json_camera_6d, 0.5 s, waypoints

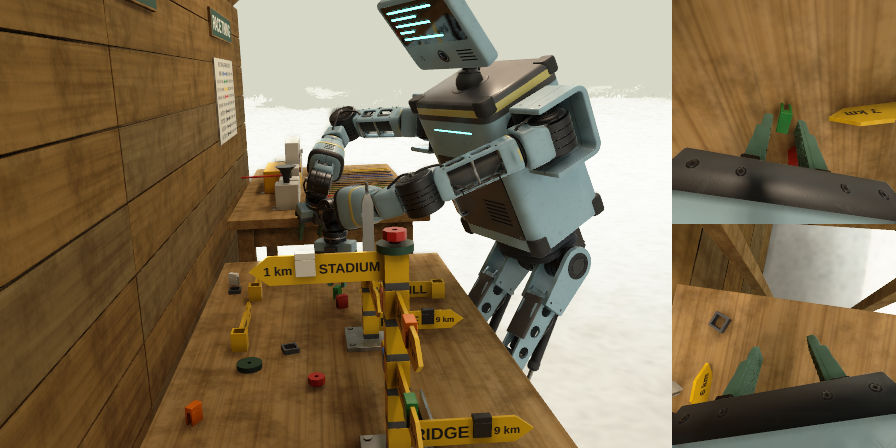R -84 33 2010, -16 77 62, 91 -13 40, 58. L 3 164 1733, 4 97 24, 93 5 -37, 30. Base. Camera 610, -4 -97 -23
{"right": {"position": [-0.084, 0.033, 2.010], "rotation": [-0.382, -0.629, 0.677, 0.909, -0.126, 0.396], "gripper": 0.058}, "left": {"position": [0.003, 0.164, 1.733], "rotation": [0.367, -0.235, 0.900, 0.929, 0.048, -0.367], "gripper": 0.030}, "base": [0.000, 0.000, 0.000]}

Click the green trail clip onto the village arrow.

{"right": {"position": [-0.084, 0.033, 2.010], "rotation": [-0.382, -0.629, 0.677, 0.909, -0.126, 0.396], "gripper": 0.058}, "left": {"position": [0.004, 0.184, 1.738], "rotation": [0.361, -0.234, 0.903, 0.932, 0.049, -0.360], "gripper": 0.030}, "base": [0.000, 0.000, 0.000]}
